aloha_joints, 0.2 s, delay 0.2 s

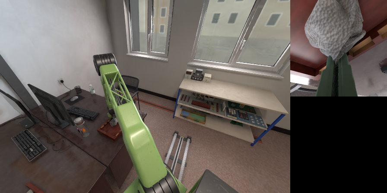R joints 15 58 115 -1 -17 1, 847 -216 81, 40 -10 -91, 26 97 0, 4. Torso joints 801. Base. Camera 2 133 979, 58 -58 -58, -71 -71 0
[0.269, 1.008, 2.000, -0.021, -0.295, 0.011, 0.04, 0.801, 0.000, 0.000, 0.000]

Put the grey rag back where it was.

[0.193, 0.942, 2.140, -0.038, -0.357, -0.002, 0.00, 0.801, 0.000, 0.000, 0.000]
